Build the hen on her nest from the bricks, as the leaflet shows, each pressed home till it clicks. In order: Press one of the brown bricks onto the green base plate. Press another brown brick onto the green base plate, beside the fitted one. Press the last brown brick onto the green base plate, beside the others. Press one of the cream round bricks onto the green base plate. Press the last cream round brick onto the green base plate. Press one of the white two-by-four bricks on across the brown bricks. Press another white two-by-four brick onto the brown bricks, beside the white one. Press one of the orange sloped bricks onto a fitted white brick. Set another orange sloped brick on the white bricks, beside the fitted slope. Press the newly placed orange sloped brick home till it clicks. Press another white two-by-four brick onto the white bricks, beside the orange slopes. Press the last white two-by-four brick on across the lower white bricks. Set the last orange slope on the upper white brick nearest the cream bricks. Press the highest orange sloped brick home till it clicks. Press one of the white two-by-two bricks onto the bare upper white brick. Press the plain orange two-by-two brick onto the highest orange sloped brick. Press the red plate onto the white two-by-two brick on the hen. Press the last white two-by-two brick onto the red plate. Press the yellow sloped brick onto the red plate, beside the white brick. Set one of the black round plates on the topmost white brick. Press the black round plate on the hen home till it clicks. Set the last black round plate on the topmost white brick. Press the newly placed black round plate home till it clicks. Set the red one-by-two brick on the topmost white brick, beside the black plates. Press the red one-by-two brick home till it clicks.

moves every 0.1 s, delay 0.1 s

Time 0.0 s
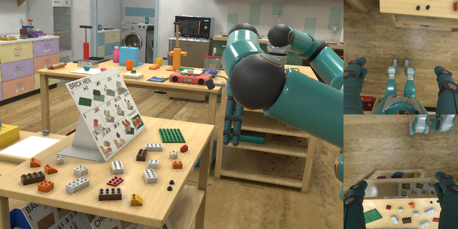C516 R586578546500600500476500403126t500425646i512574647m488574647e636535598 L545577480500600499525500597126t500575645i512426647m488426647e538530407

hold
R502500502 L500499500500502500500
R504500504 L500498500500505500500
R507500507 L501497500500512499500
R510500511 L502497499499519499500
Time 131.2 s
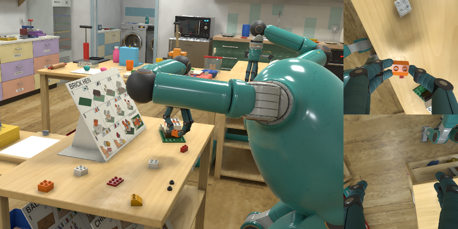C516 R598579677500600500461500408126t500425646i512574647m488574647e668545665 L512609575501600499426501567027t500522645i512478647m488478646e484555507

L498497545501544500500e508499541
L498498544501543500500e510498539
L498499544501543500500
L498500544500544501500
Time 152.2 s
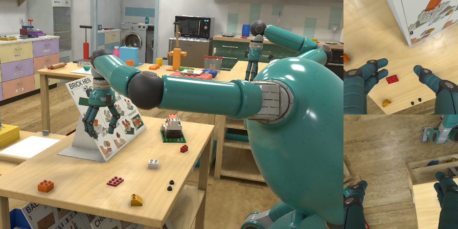C516 R598579677500600500461500408126t500425646i512574647m488574647e668545665 L448603540500600499572501570048t500534646i512468647m488468647e488552479

L461505451500486501500
L462506452500486501500
L462508452500486500500
L463512453500486500500
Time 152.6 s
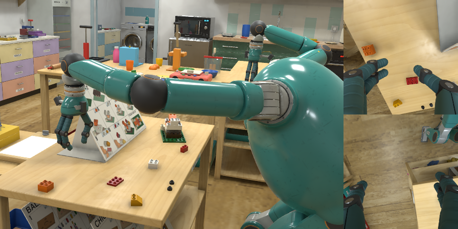C516 R598579677500600500461500408126t500425646i512574647m488574647e668545665 L431605518500600500555500583048t500534646i512468647m488468647e490553473

L466517457500487500500
L473524466499489501500
L481527477499492501500
L490524489500495501500
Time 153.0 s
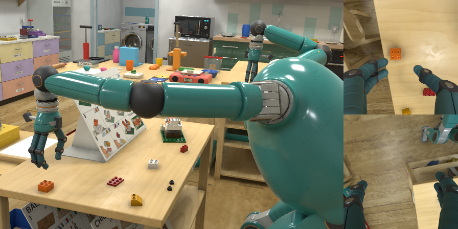C516 R598579677500600500461500408126t500425646i512574647m488574647e668545665 L418614501500600500539500592048t500534646i512468647m488468647e488557475

L496517497500497501500
L499508500
L500503500500499500500
hold
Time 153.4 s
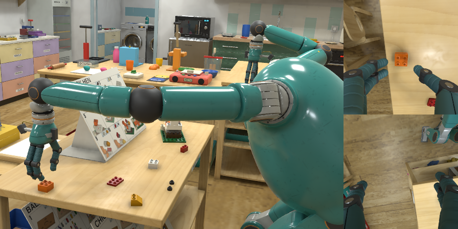C516 R598579677500600500461500408126t500425646i512574647m488574647e668545665 L416620499500600500536500593048t500534646i512468647m488468647e488560477

hold
L500507501
L500514501500499500500t500499500i500501500m500501500
L500518501t500495499i500503499m500503499
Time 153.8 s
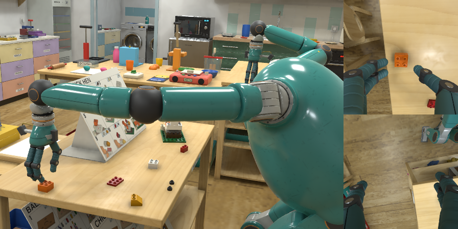C516 R598579677500600500461500408126t500425646i512574647m488574647e668545665 L416622499500600500535500594048t500534646i512468647m488468647e488561477

L500518501t500496500i500504500m500503500
L500514501t500495500i500505500m500505500
L500508500t500496500i500503500m500503500
L500504499t500489497i500508498m500508498
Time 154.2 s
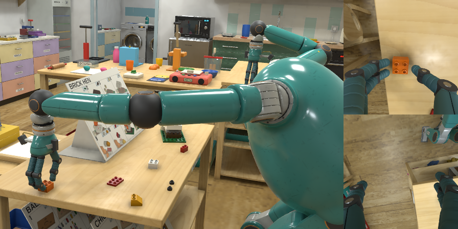C516 R598579677500600500461500408126t500425646i512574647m488574647e668545665 L416628500500600500534500594039t500529645i512472647m488472646e488564478

Lt500497500i500502500m500502500
Lt500502501i500500501m500500501
Lt500502501i500499501
Lt500493498i500506499m500505499
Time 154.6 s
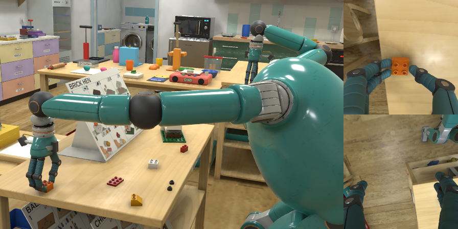C516 R598579677500600500461500408126t500425646i512574647m488574647e668545665 L416629499500600500535500594034t500525645i512474647m488474647e488565477

Lt500484495i500512497m500512497
Lt500496501i500505500m500505500
Lt500498499i500503499m500503499
Lt500490496i500509497m500509497
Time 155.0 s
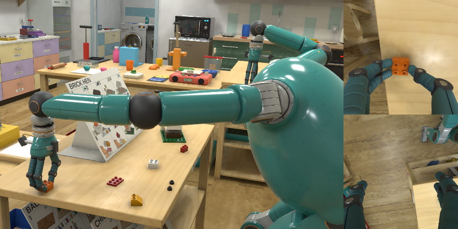C516 R598579677500600500461500408126t500425646i512574647m488574647e668545665 L416629499500600500535500594028t500522645i512477647m488477647e488565477

Lt500482492i500514495m500514495
Lm500513496
Li500514496m500513496
Lt500483494
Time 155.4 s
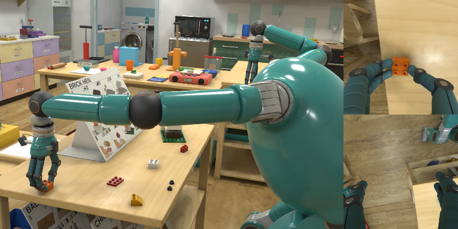C516 R598579677500600500461500408126t500425646i512574647m488574647e668545665 L416629499500600500534500594026t500521644i512478646m488478646e488564477

hold
hold
L500488501
L501473502
L507459509500502500500
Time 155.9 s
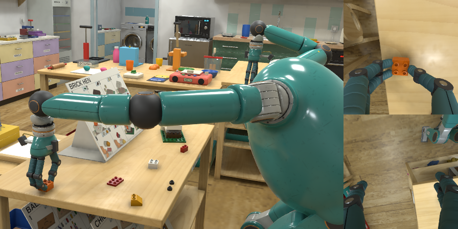C516 R598579677500600500461500408126t500425646i512574647m488574647e668545665 L416627500500600500535500594026t500521644i512478646m488478646e488564477

L515453518500504500500
L524456529499506500500
L531466538499508500500e504482492
L535477544500511500500e502487496
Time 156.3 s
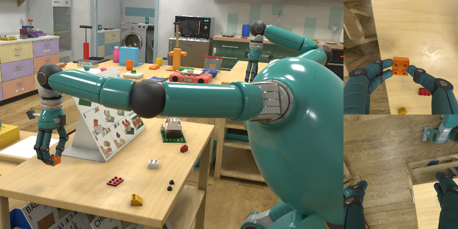C516 R598579677500600500461500408126t500425646i512574647m488574647e668545665 L422609507499600500540501592026t500521644i512478646m488478646e489555474

L537484546500513499500e501492501
L538488548500514499500e499494508
L539490550501515500500
L539493549500514500500
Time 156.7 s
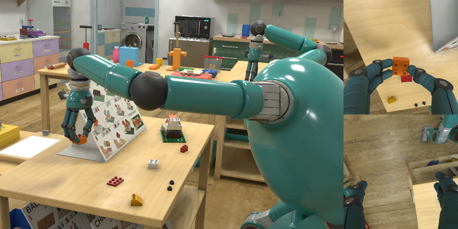C516 R598579677500600500461500408126t500425646i512574647m488574647e668545665 L438601527499600499556501583026t500521644i512478646m488478646e490551474

L539494549500514499500
L539496549500515499500
L539497549501515500500
L539497548501514500500
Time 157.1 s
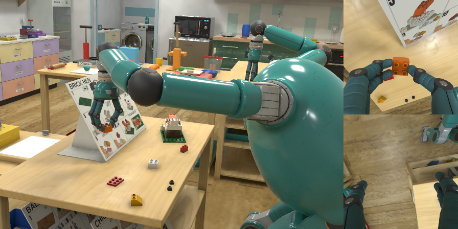C516 R598579677500600500461500408126t500425646i512574647m488574647e668545665 L454598549499600499573501569026t500521644i512478646m488478646e487550482

L539498549500515499500e495496535
L539498550500515500500e496496541
L539498550500515500500
L540499549500515500500
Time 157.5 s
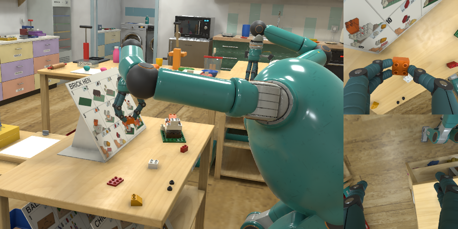C516 R598579677500600500461500408126t500425646i512574647m488574647e668545665 L471597570498600500586502551026t500521644i512478646m488478646e484549497

L539498549501514500500
L539500548501514500500
L540500549500515500500
L539500549500515500500
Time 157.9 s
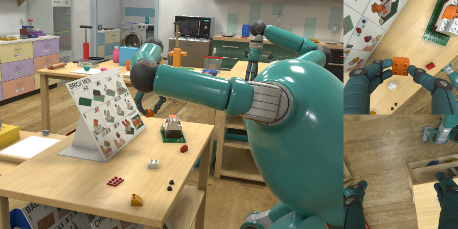C516 R598579677500600500461500408126t500425646i512574647m488574647e668546665 L488596592498600501595501531026t500521644i512478646m488478646e485550518

L539501548501514500500
L539501548501514500500
L539501549501515500500
L539501548501514500500
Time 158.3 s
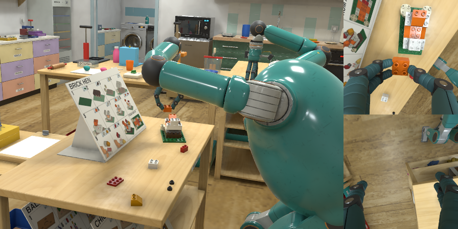C516 R598579677500600500461500408126t500425646i512574647m488574647e667546665 L505597613498600501600501509026t500521644i512478646m488478646e493549540

L537502546501512500500
L532503540501510500500
L526504532501508500500
L518505522501505501500
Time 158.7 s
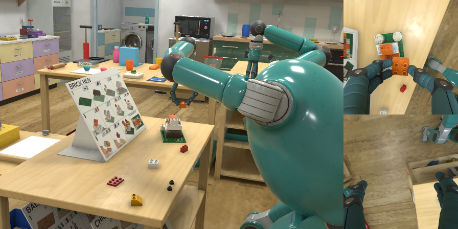C516 R598579678500600500461500408126t500425646i512574647m488574647e668546665 L520597634499600502600501490026t500521644i512478646m488478646e507549560

L511505513
L505504506500501500500
hold
hold
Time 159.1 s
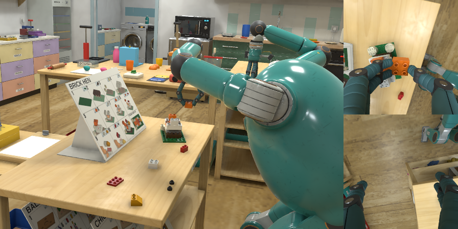C516 R598579677500600500461500408126t500425646i512574647m488574647e668546665 L526599640498600502599502485026t500521644i512478646m488478646e514550566

L500500500501500500500
hold
hold
L499500500
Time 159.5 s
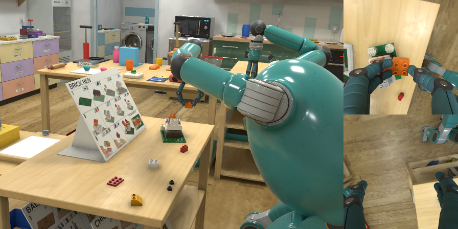C516 R598579677500600500461500408126t500425646i512574647m488574647e668546665 L526600640499600502599502485026t500521644i512478646m488478646e514550566

B501496506
B501489516
B502481528
B503475537
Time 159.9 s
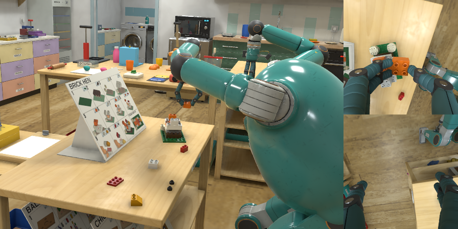C516 R595579679500600500464500407126t500425646i512574647m488574647e666546668 L523599640499600503599502488026t500521644i512478646m488478646e514550566

B504471543
B504468546
B504468546
B504471543
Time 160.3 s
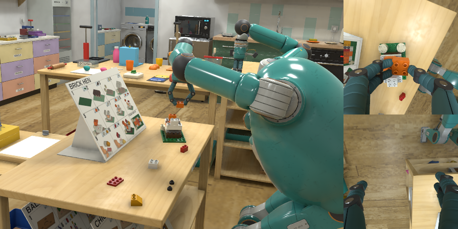C516 R581579689500600500477500403126t500425646i512574647m488574647e653546686 L515600641498600502600502501026t500521644i512478646m488478646e515550565

B503475537
B502482527
B501489517
hold
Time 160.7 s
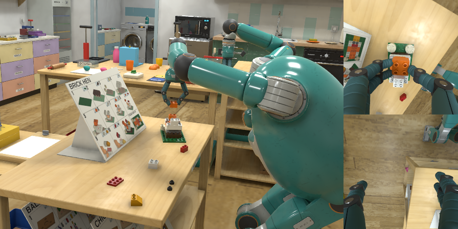C516 R570579696500600500487500401126t500425646i512574647m488574647e640546701 L509600641498600502599502511026t500521644i512478646m488478646e517550565

hold
hold
hold
hold
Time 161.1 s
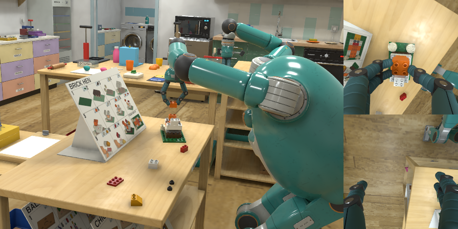C516 R569579695500600500487500401126t500425646i512574647m488574647e639546702 L508600640498600502599502512026t500521644i512478646m488478646e517550565

hold
hold
L500507501500500499500
L500515503499500498500
L500519503
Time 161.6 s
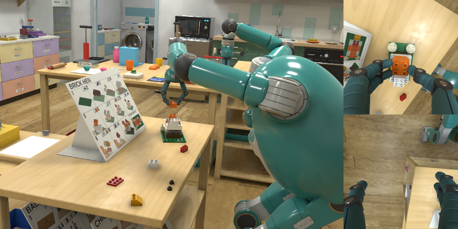C516 R569579695500600500487500401126t500425646i512574647m488574647e639546702 L508601641498600502599501512026t500521644i512478646m488478646e517550565

L500518502
L500511500
L500505499
L500501499
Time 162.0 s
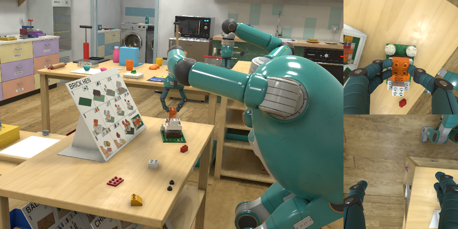C516 R569579695500600500487500401126t500425646i512574647m488574647e639546702 L509607641500600501599500512026t500521644i512478646m488478646e517554567

L501501499
hold
hold
L501502498501499500500
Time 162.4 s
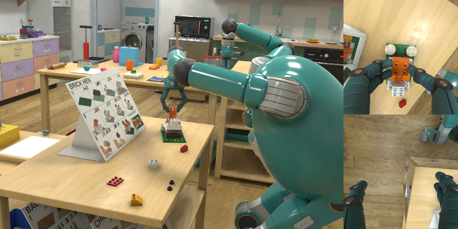C516 R569579695500600500487500401126t500425646i512574647m488574647e639546702 L509608641500600501599500512026t500521644i512478646m488478646e517554566

L501504497502499500500
L501506497502500500500
L501507497502500500500
L500506498
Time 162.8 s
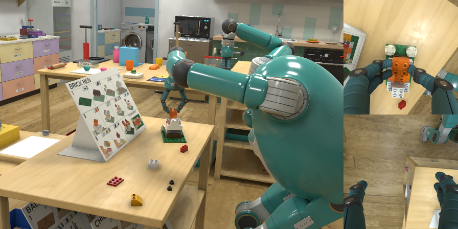C516 R569579695500600500487500401126t500425646i512574647m488574647e639546702 L509608640499600504599500512026t500521644i512478646m488478646e515555564

hold
L499503501499500500500
L499500502497500500500
L499500502
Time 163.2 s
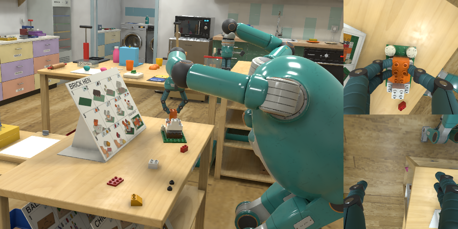C516 R569579695500600500487500401126t500425646i512574647m488574647e639546702 L509609640499600504599500513026t500521644i512478646m488478646e515555563

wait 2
Lt500485494m500511497
Lt500492499i500505500m500504501
Lt500513506i500489503m500484505
Lt500539505i500471505m500463504
Lt500548501i500461502m500454499
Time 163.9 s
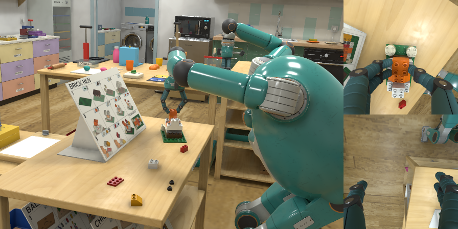C516 R569579695500600500487500401126t500425646i512574647m488574647e639546702 L509608641499600502599501513030t500523646i512476648m488475648e516555565

Lt500537496i500462498m500469497
Lt500520495i500474495m500481496
Lt500509497
Li500494498
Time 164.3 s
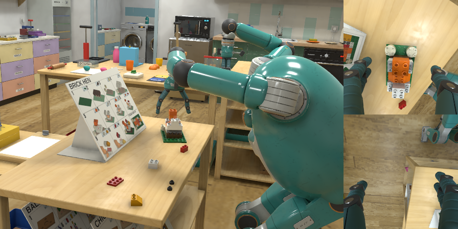C516 R569579695500600500487500401126t500425646i512574647m488574647e639546702 L509609641499600502599501513122t500571647i512432649m488431648e516555565

L500498499t500497499i500502499m500502499
L499491496t500489499i500511499m500511499
L496484489t500489499
L489486472500501499500t500490499i500511499m500510499
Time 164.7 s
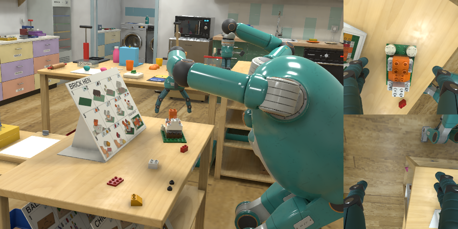C516 R569579695500600500487500401126t500425646i512574647m488574647e639546702 L509607640499600502599501513119t500569646i512432647m488432647e516554564

L483492455500502499500t500493500i500512500m500511500
L479497446500503500500t500494500i500513500m500512500
L478499444499505500500t500494500i500513500m500512500
L478499443499506500500t500494500i500512495m500512497
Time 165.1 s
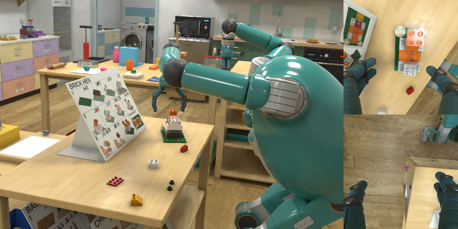C516 R569579695500600500487500401126t500425646i512574647m488574647e639546702 L503603623499600503600500510093t500558645i512448646m488446647e507553547

L479499444499507499500t500493500i500512490m500512492
L480500444499507499500t500492500i500513485m500513486
L479501444499507499500t500491497i500504493m500511487
L479501444499508500500t500490493i500503494m500504493
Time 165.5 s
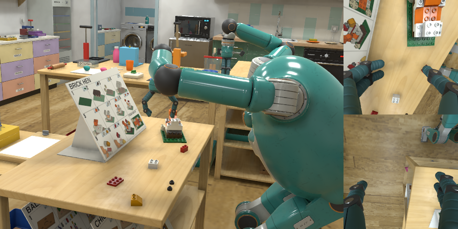C516 R569579695500600500487500401126t500425646i512574647m488574647e639546702 L494603598500600502600500500068t500550645i512465637m488463639e502554523

L479501444499508500500t500490490i500502497m500502497
L479502444499507500500t500489487
L479503443499507500500t500491496i500502499m500503498
L479503444499508500500t500502502i500501500m500501500
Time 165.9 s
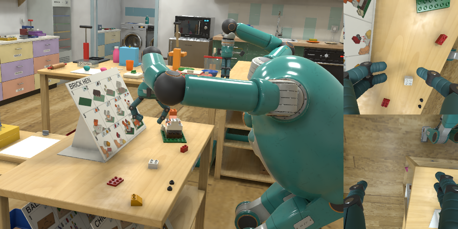C516 R569579695500600500487500401126t500425646i512574647m488574647e639546702 L485603573500600502599500489049t500536635i512469631m488469631e503555501

L479504444499508500500t500501499
L479505444499507500500t500499498i500502499m500502500e517497460
L479507445499507500500t500493496i500505498m500505498
L479510444499507500500t500499497i500499500m500499500
